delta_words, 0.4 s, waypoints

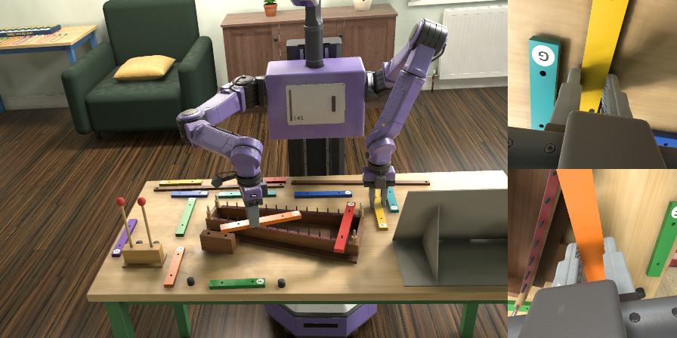R -66 790 1157, 0 100 1, 20 1 -98, 25. L 330 895 1358, 0 100 0, -100 0 7, 25. Base. Camera 913, -4 48 88, 100 8 0

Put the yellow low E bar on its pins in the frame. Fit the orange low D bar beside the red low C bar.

R right 141 up 7 away 9 tipnear 1 ccw 37 close 8 L right 0 tipaway 0 close 8 B500500500
